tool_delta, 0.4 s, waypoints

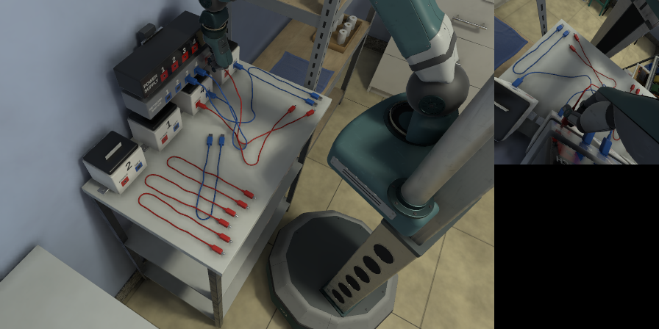R -79 676 814, -49 78 38, 61 62 -49, 0, tips 45 59 111, 21 47 121, 5 40 64. Base. Camera 841, 4 82 56, 100 -5 0

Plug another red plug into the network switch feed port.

R500496503496498498500t483510497i500497498m500500500 B500500500
